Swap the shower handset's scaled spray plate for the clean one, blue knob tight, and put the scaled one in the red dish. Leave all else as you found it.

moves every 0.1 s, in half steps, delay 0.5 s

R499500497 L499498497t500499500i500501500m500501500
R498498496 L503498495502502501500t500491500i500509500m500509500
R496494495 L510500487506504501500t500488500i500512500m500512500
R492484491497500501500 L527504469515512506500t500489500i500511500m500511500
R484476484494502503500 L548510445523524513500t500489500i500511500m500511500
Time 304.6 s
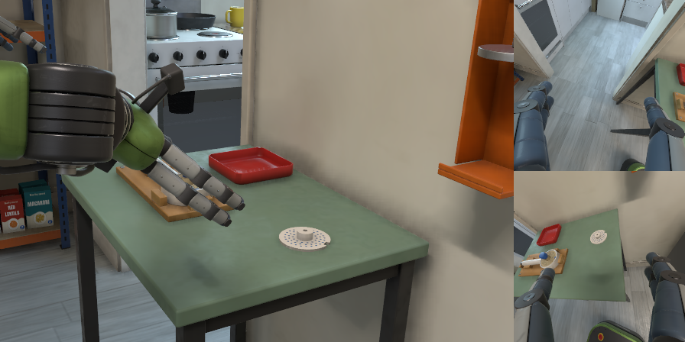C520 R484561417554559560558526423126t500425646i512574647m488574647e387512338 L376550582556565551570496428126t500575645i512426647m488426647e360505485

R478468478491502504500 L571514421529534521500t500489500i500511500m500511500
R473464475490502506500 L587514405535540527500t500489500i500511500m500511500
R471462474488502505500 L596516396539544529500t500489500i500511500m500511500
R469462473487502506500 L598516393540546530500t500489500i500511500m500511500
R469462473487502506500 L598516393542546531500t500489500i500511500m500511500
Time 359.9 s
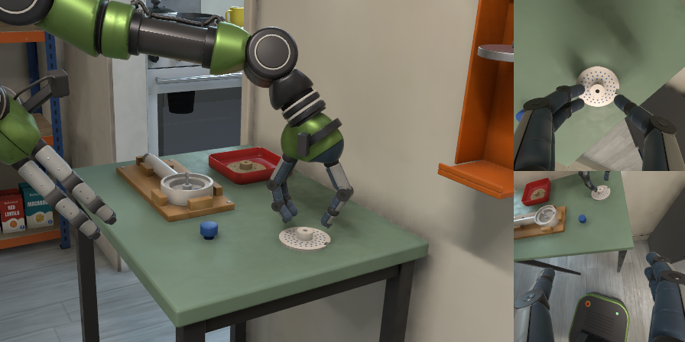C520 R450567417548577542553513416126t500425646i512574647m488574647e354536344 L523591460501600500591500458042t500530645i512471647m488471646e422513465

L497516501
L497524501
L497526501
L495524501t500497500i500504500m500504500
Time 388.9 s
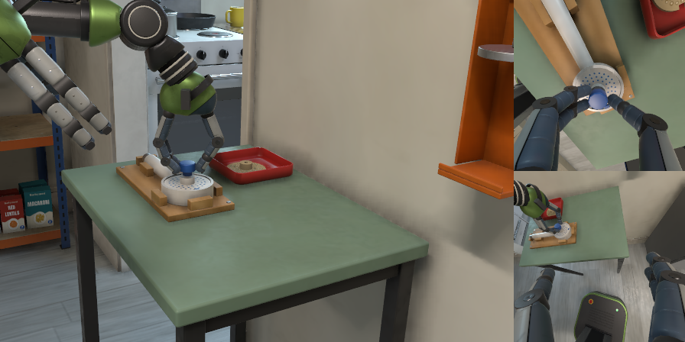C520 R450542417548577542553513416126t500425646i512574647m488574647e354511344 L475584493500600500600500501022t500519645i512481646m488481646e375513469

L498498499502520501500
L498498499502546501500t500487495i500511496
L498498499500580500500m500510497
L497498498500610500500
L498498499498630499500
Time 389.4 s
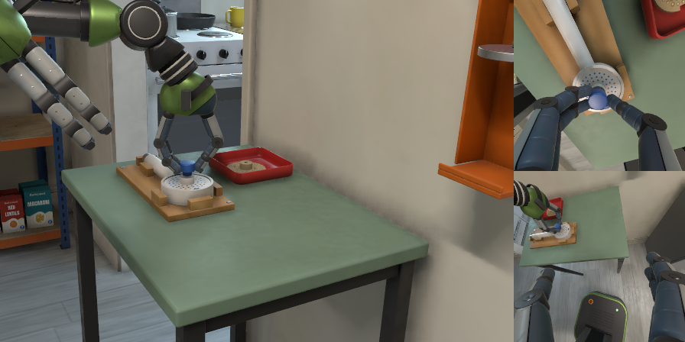C520 R450542417548577542553513416126t500425646i512574647m488574647e354511344 L475584493500600500600500502018t500518644i512482646m488482646e375513469

L498498499498640499500
L498498499498646499500
L498498499498648499500
L497498498498648499500
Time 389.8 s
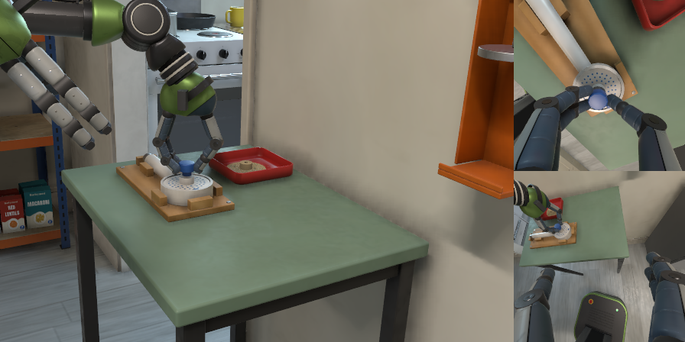C520 R450542417548577542553513416126t500425646i512574647m488574647e354511344 L474584493499600501598501481018t500518644i512483646m488483646e376513470

L496498500497646501500
L496498500499646502500
L496498500501646503500
L496498500501648503500
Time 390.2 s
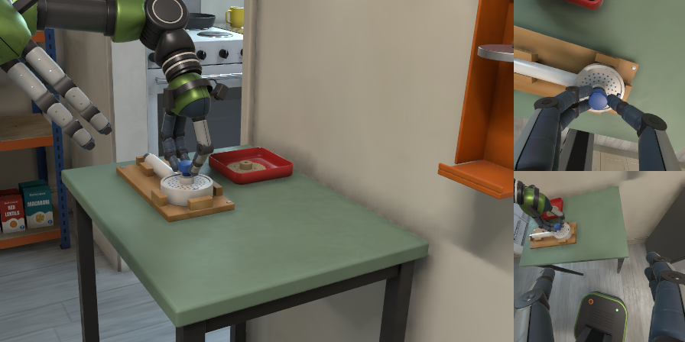C520 R450542417548577542553513416126t500425646i512574647m488574647e354511344 L474584493500600501558501419018t500518644i512483646m488483646e386510475

L497498501501648503500
L497498501501648503500
L497498501501646503500
L497498501502648504500
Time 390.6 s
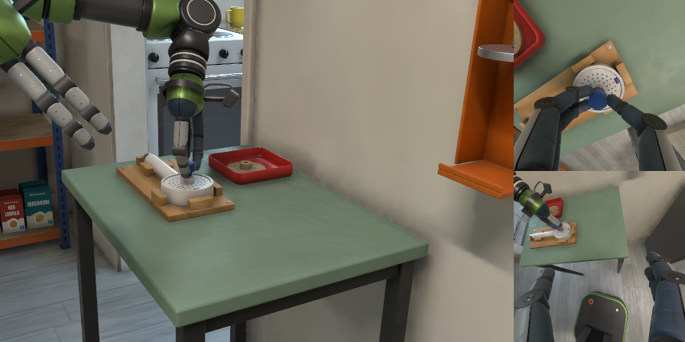C520 R450542417548577542553513416126t500425646i512574647m488574647e354511344 L474584493501600501479501402018t500518644i512483646m488483646e400503480

L497498501503648502500
L498498503503648502500
L498498503504648500500
L499498502504648500500
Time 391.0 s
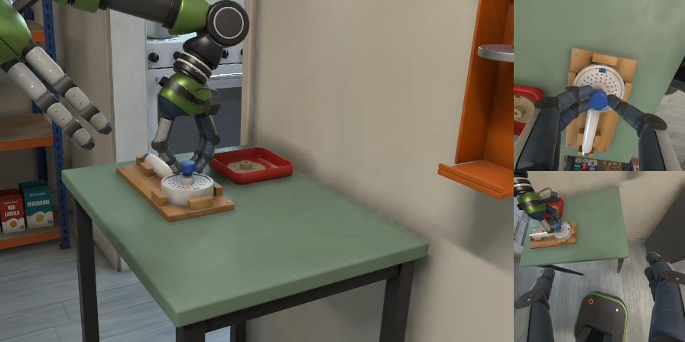C520 R450542417548577542553513416126t500425646i512574647m488574647e354511344 L474584493502600500414501450018t500518644i512483646m488483646e411495480

L499498502504648500500
L499498502503648499500
L499498502503648499500
L499498502503648499500
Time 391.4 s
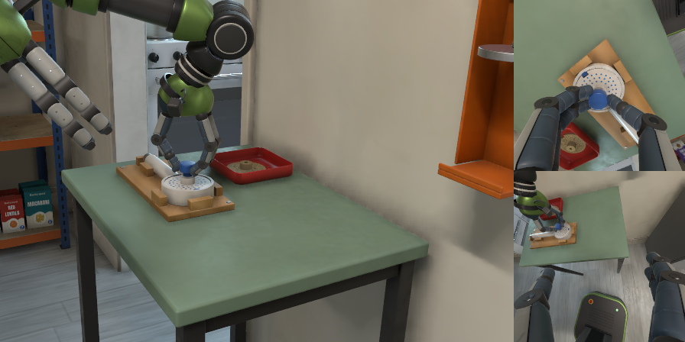C520 R450542417548577542553513416126t500425646i512574647m488574647e354511344 L474584493501600499405501530018t500518644i512483646m488483646e411496474

L500498500504646498500
L500498500504646498500
L500498500502642497500t500488496
L500498500502626497500t500495499i500505499m500504499
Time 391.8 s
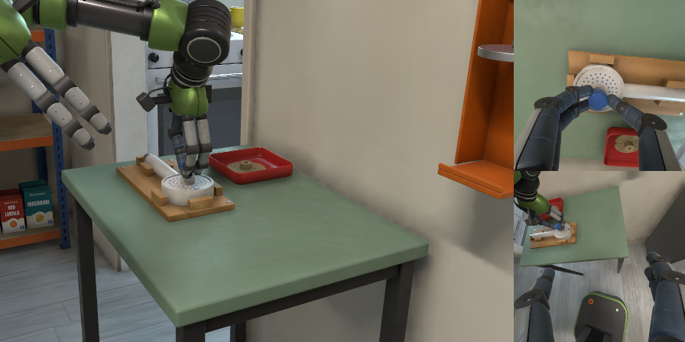C520 R450542417548577542553513416126t500425646i512574647m488574647e354511344 L474584493500600499458501591018t500518644i512483646m488483646e399505468

L500498500502604497500t500501500i500499500m500499500
L499498502502554497500t500502500i500498500m500498500
L499498502502498497500t500503500i500497500m500497500
L499500502499442497500t500503500i500496500m500496500
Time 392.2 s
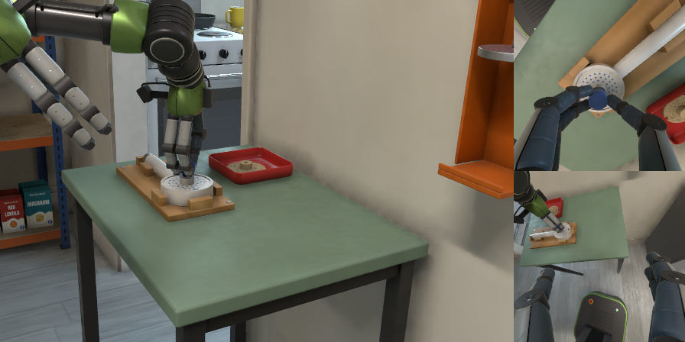C520 R450542417548577542553513416126t500425646i512574647m488574647e354511344 L474584493499600499539502592018t500518644i512483646m488483646e384511467

L498500499499400497500t500506500i500493500m500493500
L500498500501374498500t500506500
L500496500503362499500
L499496502503356499500
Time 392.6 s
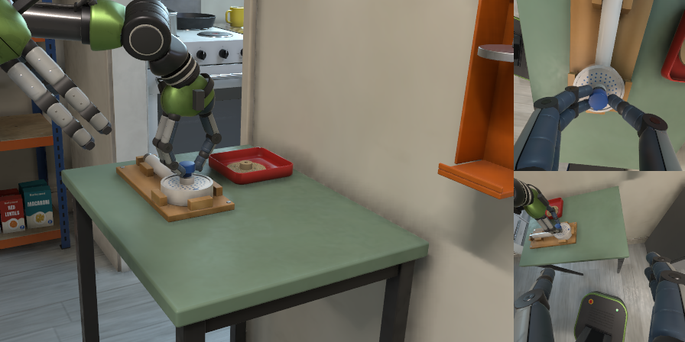C520 R450542417548577542553513416126t500425646i512574647m488574647e354511344 L474584493499600500585501553021t500520645i512481646m488481646e376513467

L499496502503354499500
L497496501500354500500
L497496501500354500500
L496498500499354502500
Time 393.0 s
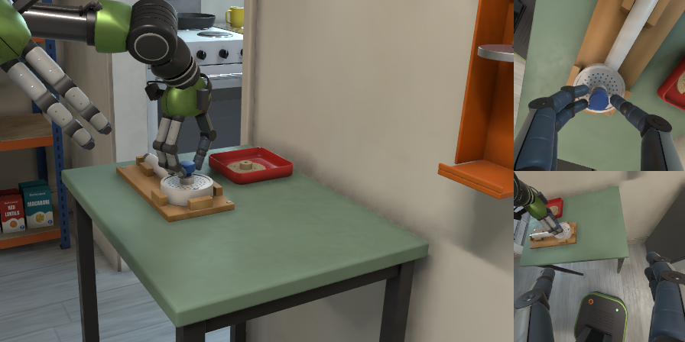C520 R450542417548577542553513416126t500425646i512574647m488574647e354511344 L474585493500600499555501584032t500525645i512476646m488476646e380512467

L496498500499354502500
L496496500499354502500
L497496498499354502500
L497496498499354502500
